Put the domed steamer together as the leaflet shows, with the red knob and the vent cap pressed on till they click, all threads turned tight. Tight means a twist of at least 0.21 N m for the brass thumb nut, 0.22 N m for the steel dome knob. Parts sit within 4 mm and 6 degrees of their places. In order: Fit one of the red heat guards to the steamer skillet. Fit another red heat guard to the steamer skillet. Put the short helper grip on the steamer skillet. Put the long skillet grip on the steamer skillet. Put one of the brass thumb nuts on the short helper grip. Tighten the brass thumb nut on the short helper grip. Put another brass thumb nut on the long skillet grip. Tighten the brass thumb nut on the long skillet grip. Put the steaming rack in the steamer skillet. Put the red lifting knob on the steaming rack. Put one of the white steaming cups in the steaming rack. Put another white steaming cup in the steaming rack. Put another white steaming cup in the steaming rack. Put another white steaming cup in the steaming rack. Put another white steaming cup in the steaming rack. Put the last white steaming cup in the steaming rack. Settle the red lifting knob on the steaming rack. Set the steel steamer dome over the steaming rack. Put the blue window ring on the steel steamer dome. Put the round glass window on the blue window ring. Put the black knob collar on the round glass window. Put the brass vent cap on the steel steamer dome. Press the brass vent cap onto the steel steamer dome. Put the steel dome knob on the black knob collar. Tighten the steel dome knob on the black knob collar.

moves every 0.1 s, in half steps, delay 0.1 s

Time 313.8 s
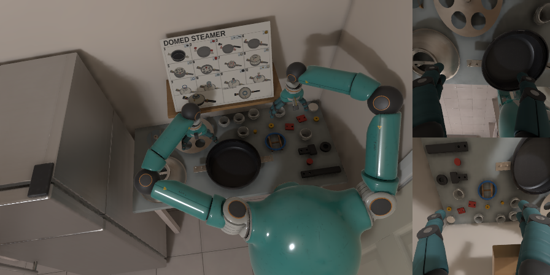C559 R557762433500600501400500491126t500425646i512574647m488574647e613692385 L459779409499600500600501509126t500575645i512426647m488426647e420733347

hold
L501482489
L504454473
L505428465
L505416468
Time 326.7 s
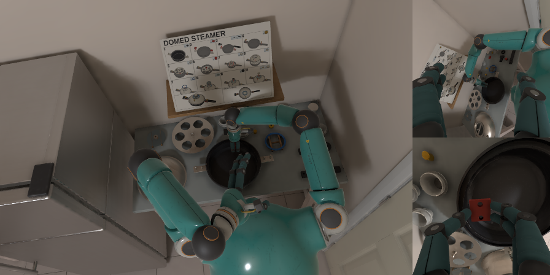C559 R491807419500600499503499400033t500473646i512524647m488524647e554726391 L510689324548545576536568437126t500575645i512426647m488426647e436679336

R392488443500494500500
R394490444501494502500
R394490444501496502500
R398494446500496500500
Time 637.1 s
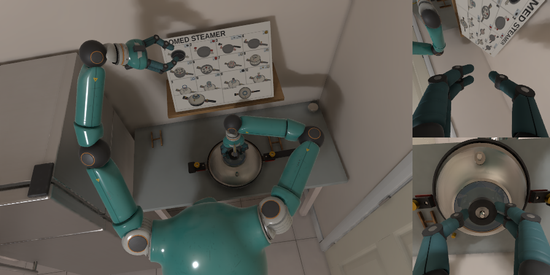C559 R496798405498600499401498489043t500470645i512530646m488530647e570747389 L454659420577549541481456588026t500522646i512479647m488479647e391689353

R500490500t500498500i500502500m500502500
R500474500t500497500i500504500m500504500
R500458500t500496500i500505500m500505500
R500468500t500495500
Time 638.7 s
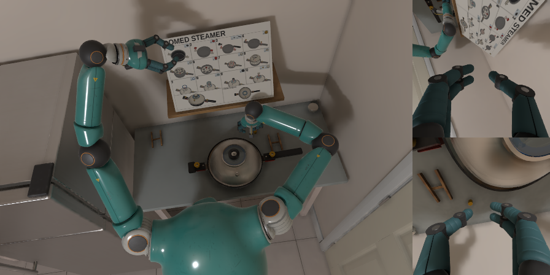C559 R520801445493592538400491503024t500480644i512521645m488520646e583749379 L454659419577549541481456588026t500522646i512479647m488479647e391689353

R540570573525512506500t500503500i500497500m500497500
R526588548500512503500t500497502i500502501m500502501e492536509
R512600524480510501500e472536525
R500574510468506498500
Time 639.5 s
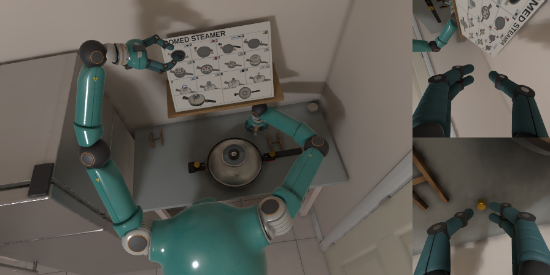C559 R525824454496598521401493514027t500477646i512522646m488521646e576760385 L454659420577549541481456588026t500522646i512479647m488479647e391689353

R500498500500500500500
hold
R498502501494500499500
R498514504476500496500
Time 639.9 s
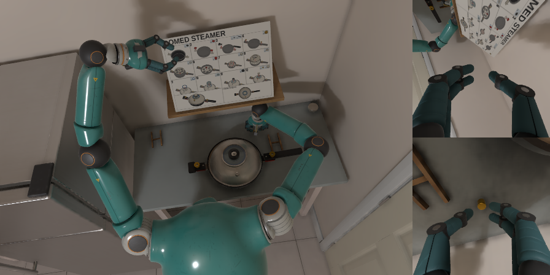C559 R525824454497598517401494514028t500477645i512522646m488521646e575760386 L454659420577549541481456588026t500522646i512479647m488479647e391689353

R499526506461500496500
R498528504470500498500
R498522501489500499500
R502514499
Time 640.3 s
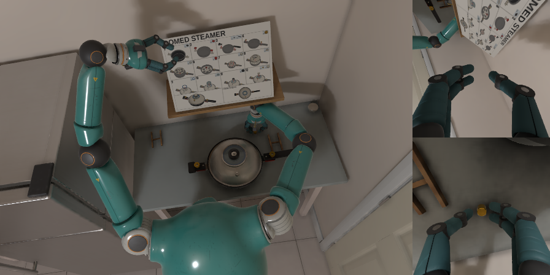C559 R524830454498600500401499515028t500477645i512522646m488521646e566763392 L454659420577549541481456588026t500522646i512479647m488479647e391689354

hold
hold
hold
Rt500504500i500497500m500496500
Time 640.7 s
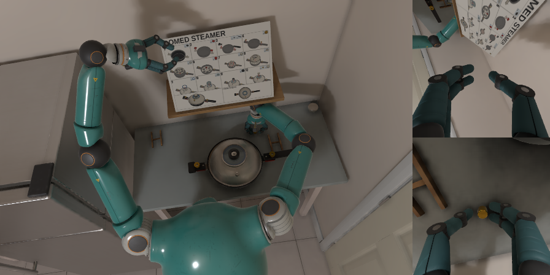C559 R525830454499600500401499515028t500477645i512522646m488521646e566763392 L454659420577549541481456588026t500522646i512479647m488479647e391689353

Rt500505500i500496500m500495500
hold
Rt500505500i500496500m500495500
Rt500505500i500496500m500495500
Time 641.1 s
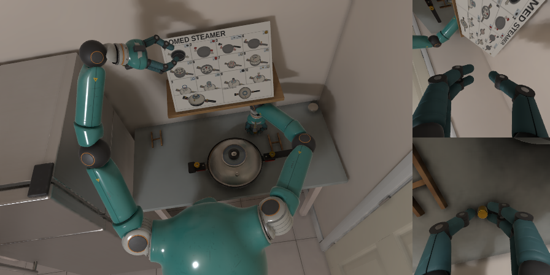C559 R525830454499600500401499515017t500482645i512518646m488516647e566763392 L454659420577549541481456588026t500522646i512479647m488479647e391689353

Rt500505500i500496500m500495500
Rt500505500i500496500m500495500
Rt500505500i500496500m500495500
Rt500499500i500496500m500500499
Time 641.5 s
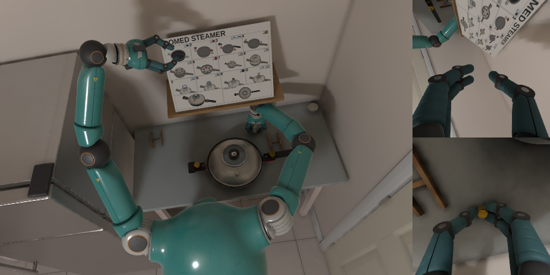C559 R525830454499600500401499515010t500486646i512514647m488512647e566763392 L454659420577549541481456588026t500522646i512479647m488479647e391689353

Rt500503499i500499500m500498499
Rt500507496i500496498m500495497
Rt500512495i500494497m500491497
Rt500512495i500492497m500491497
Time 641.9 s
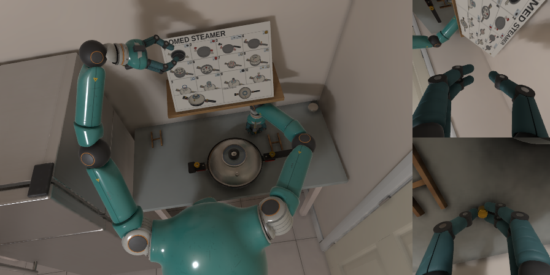C559 R525830454499600500401499515008t500487645i512514646m488511646e566764392 L454659420577549541481456588026t500522646i512479647m488479647e391689354

Ri500492497
hold
hold
R502488499518500501500
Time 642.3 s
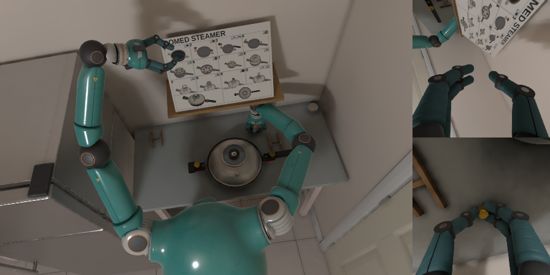C559 R524830454499600502401498515007t500488645i512513646m488511646e566764392 L454659420577549541481456588026t500522646i512479647m488479647e391689353

R502474496537500504500
R504450486548496505500
R504430473549492504500
R504412453526488500500
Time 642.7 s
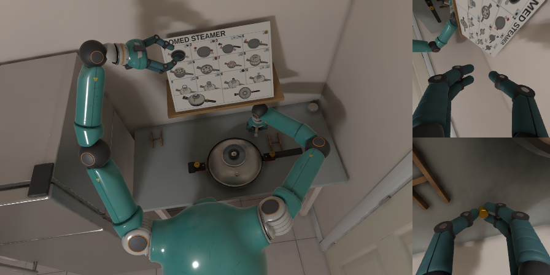C559 R525817451495594535401492509007t500488645i512513646m488511646e581757381 L454659420577549541481456588026t500522646i512479647m488479647e391689353

R504404438497484497500
R505402432479480493500
R502408426470480491500
R489428419460480491500
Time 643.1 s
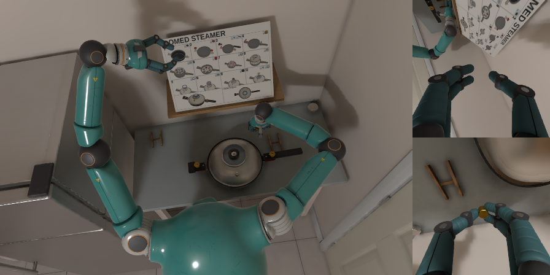C559 R526799437496597523400497498007t500488645i512513646m488511646e586747376 L454659420577549541481456588026t500522646i512479647m488479647e391689353

R471448410453480492500
R454470404465480495500e478480518
R443488397483480498500
R441496394494480499500
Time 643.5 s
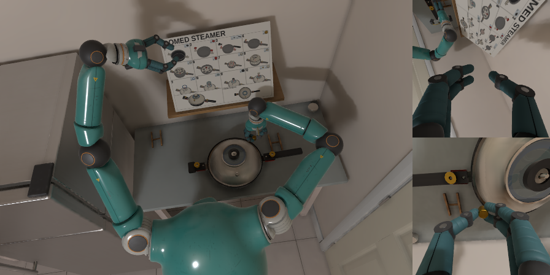C559 R516792413499600500402499483007t500488645i512513646m488511646e583743379 L454659420577549541481456588026t500522646i512479647m488479647e391689354

R439496392497478500500
R439498395497480500500
R440500399498480501500
R449500410498482501500
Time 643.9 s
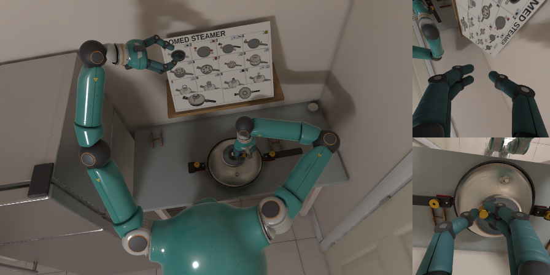C559 R504792393499600500405499469007t500488645i512513646m488511646e578742382 L454659420577549541481456588026t500522646i512479647m488479647e391689354

R459500430498488501500
R479500461497494500500
R493500488
hold
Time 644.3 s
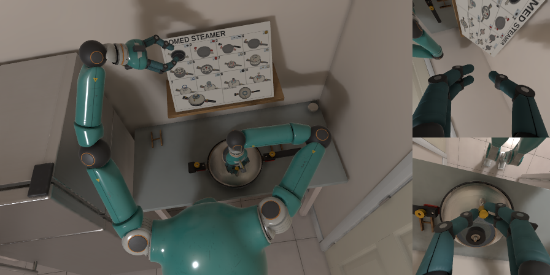C559 R499792383499600500407499464007t500488645i512513646m488511646e574741386 L454659420577549541481456588026t500522646i512479647m488479647e391689354

Rt500509497i500491497
R500502500
R500520500501500502500
R502536499
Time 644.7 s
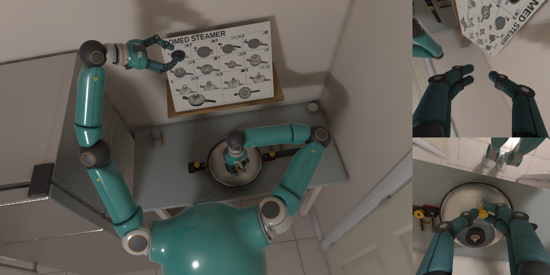C559 R499794384499600500407499464007t500488645i512513646m488511646e574742386 L454659420577549541481456588026t500522646i512479647m488479647e391689354

R502528499
R500510500
hold
hold
R500502500
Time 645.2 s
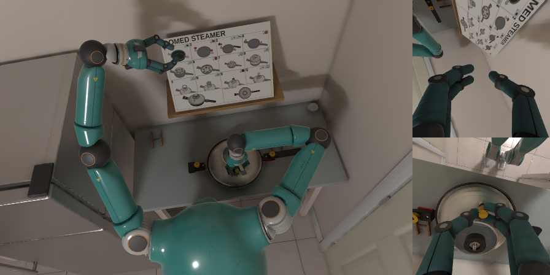C559 R499797383498600500407498464007t500488645i512513646m488511646e574744386 L454659420577549541481456588026t500522646i512479647m488479647e391689354

R500508500
R500512500
R500512500
R500510500
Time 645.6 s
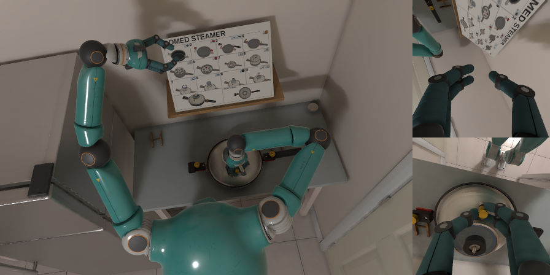C559 R499799383498600500407498464007t500488645i512513646m488511646e574745386 L454659420577549541481456588026t500522646i512479647m488479647e391689354

R500510500501500502500
R500510500
hold
hold
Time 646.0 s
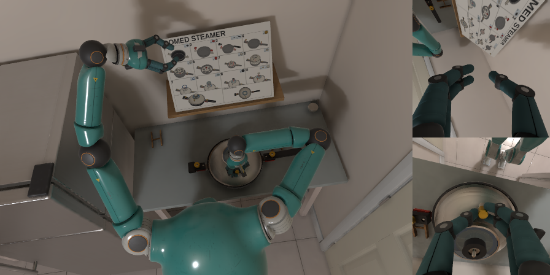C559 R499801384498600501407498464007t500487645i512513646m488511646e575746386 L454659420577549541481456588026t500522646i512479647m488479647e391689354

hold
Rt500506497i500495498m500495498
Rt500501500i500499500m500499500
Rt500499500i500501500m500501500
Rt500497500i500503500m500503500
Rt500496500i500504500m500504500
Rt500495500i500505500m500506500
Rm500506500
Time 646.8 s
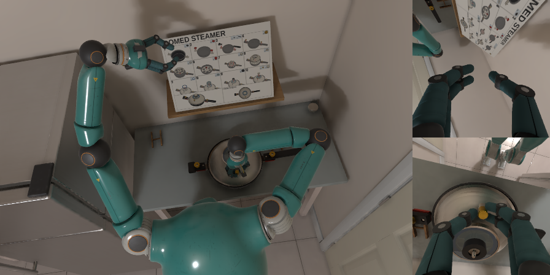C559 R499801384498600500407498464015t500483646i512516646m488515646e575746386 L454659420577549541481456588026t500522646i512479647m488479647e391689354

Ri500502500m500503500
hold
R500498500
hold
R500496500
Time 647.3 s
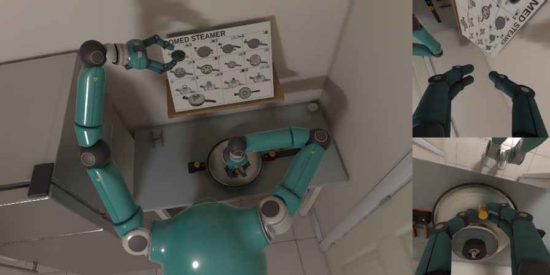C559 R499801383498600500407498464020t500481646i512518646m488518646e575746386 L454659420577549541481456588026t500522646i512479647m488479647e391689354

R500488500
R500474500
R500470500
R500482500
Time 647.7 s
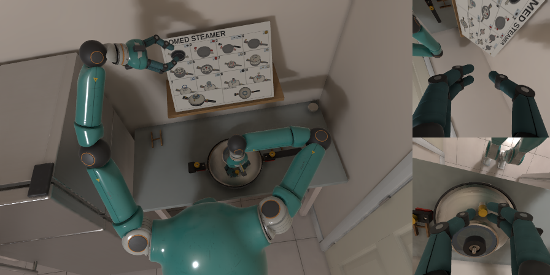C559 R499797383498600501407498464020t500481646i512518646m488518646e575744386 L454659420577549541481456588026t500522646i512479647m488479647e391689354

hold
hold
R492502499499500498500t500505500i500496500m500496500
R486502498499500496500
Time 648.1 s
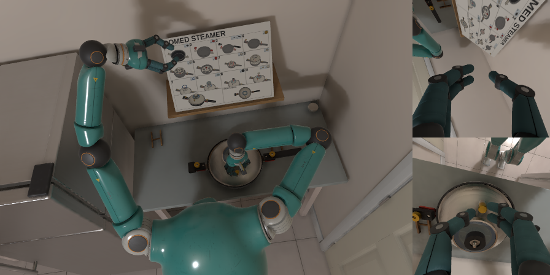C559 R499796383498600500407498464020t500481646i512518646m488518646e574744386 L454659420577549541481456588026t500522646i512479647m488479647e391689354

R489500499t500505500m500496500
R496500498t500505500i500496500m500495500
Rt500505500i500496500
Rt500505500i500496500m500495500
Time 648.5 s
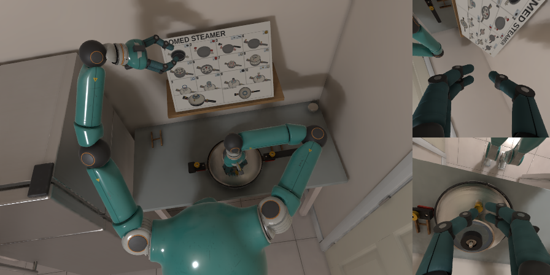C559 R497796383500600500407500464009t500488646i512514646m488513646e571744388 L454659420577549541481456588026t500522646i512479647m488479647e391689354

Rt500505500i500496500m500495500
Rt500501500i500496500m500495500
Ri500496500m500495500
Ri500496500m500496500
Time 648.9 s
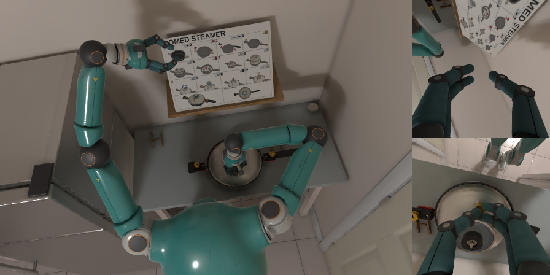C559 R497796383500600500407500464001t500491646i512509646m488508647e572744388 L454659420577549541481456588026t500522646i512479647m488479647e391689354

Ri500496500
Rt500504498i500499499m500499499
R500502500t500507497i500498498m500497498
R500506500
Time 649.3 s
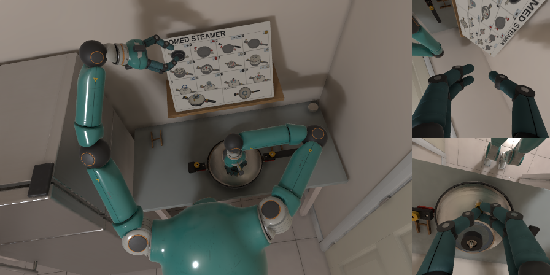C559 R497796383500600500407500464000t500492645i512505645m488504646e572744388 L454659420577549541481456588026t500522646i512479647m488479647e391689354

R500512500t500506498
R500516500i500498500m500497499
R499520498t500505499
R497524500t500505498i500497499m500496498
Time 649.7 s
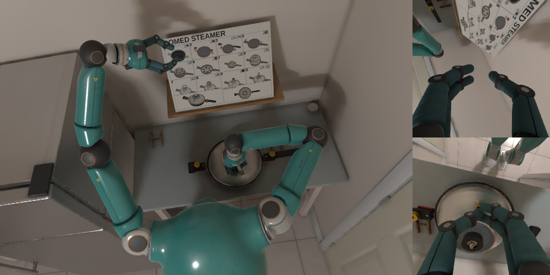C559 R497797383500600501407500464000t500496643i512505645m488504646e572744388 L454659419577549541481456588026t500522646i512479647m488479647e391689354

R496524498t500506498i500496499m500495498
R496526498
R496528498t500507497i500495498m500494497
Rt500508497
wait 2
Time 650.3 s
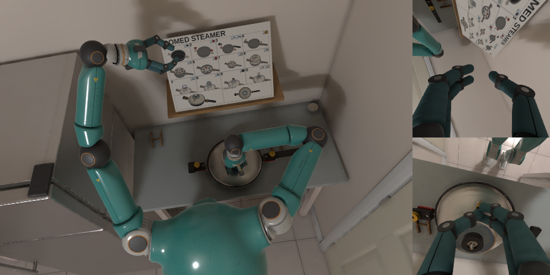C559 R497797383500600501407500464000t500495642i512505644m488503645e572744388 L454659419577549541481456588026t500522646i512479647m488479647e391690354

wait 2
R498496501
R497492500
R497492500m500495498
Ri500495498m500494497
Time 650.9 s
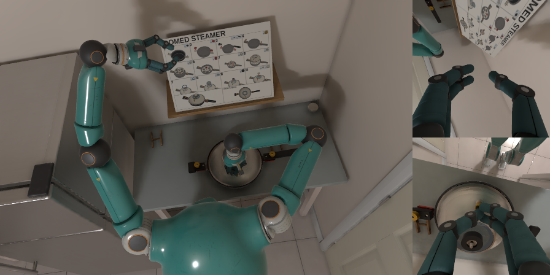C559 R497796383500600500407500464000t500496643i512504644m488503645e571744388 L454659420577549541481456588026t500522646i512479647m488479647e391689354

Rt500508496
Rm500493497
hold
R500502500
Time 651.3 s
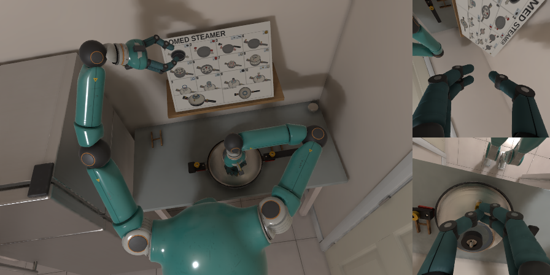C559 R497796383500600500407500464000t500497643i512504644m488503645e571744388 L454659420577549541481456588026t500522646i512479647m488479647e391689353

Rm500494497
R500498500t500504498i500498499m500497498 L500500500
R500490500t500492501i500509501m500508501
R506480508500502500500t500474503i500525503m500526503
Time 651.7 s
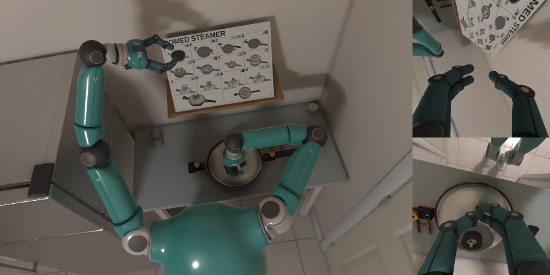C559 R497794383500600500407500464000t500494643i512507645m488506645e571743388 L454659420577549541481456588026t500522646i512479647m488479647e391689353

R527468527501508502500t500466502i500532502m500531502
R537464537501510502500t500471501i500527501m500528500
R526480523
R508496507500502500500m500508499
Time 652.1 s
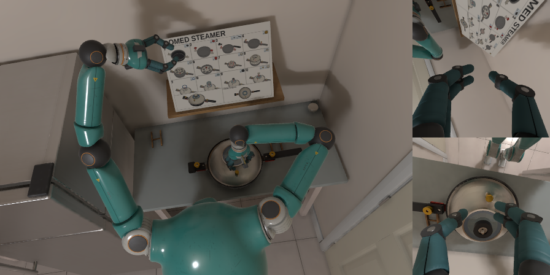C559 R503789388499600501405499469058t500462645i512537647m488536646e577740383 L454659419577549541481456588026t500522646i512479647m488479647e391689353

Rt500498500
R498500501
B502500500
B512500500
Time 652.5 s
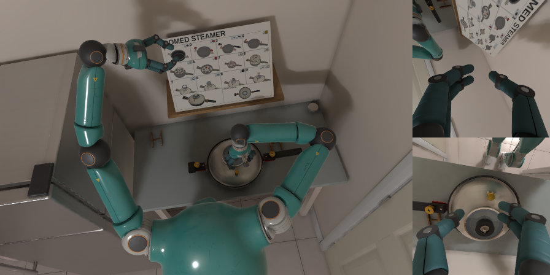C559 R503788389499600501405499469061t500460645i512538647m488538646e577740383 L454658420577549541481456588026t500522646i512479647m488479647e391689354

B528500500
B541500500
B545500500
B540500501
